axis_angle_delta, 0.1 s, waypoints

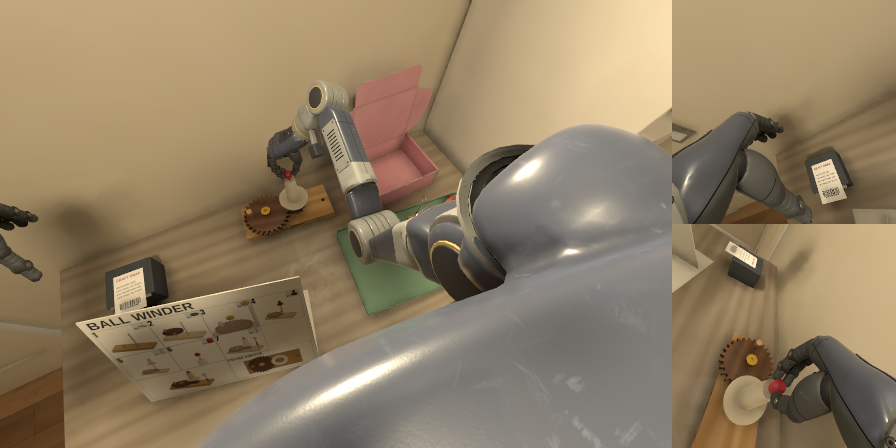R 554 -181 213, 1 0 -100, 50 87 0, 13, tips 15 32 124, 24 60 125, 7 60 125, -10 42 56, -22 42 51. L 508 289 390, 0 0 -100, -100 0 0, 96, tips 15 12 123, 21 -106 124, 4 -106 125, -13 -107 122, -28 -104 102. Base. Head -33 62. Camera 88 -34 795, 39 -26 -88, -55 -84 0

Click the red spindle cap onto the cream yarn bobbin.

right position: 0.0 0.0 1.4; gripper: 0.1; thumb: 0.1 0.9 -0.3; index: -0.1 -0.6 -0.2; middle: 0.0 -0.5 -0.2; ring: 0.0 0.2 -0.1; little: 0.0 0.0 0.0
left position: 0.1 0.0 0.0; rotation: 0.49 -0.87 0.01 0.1
base: 0.0 0.0 0.0
head: 0.5 -0.2
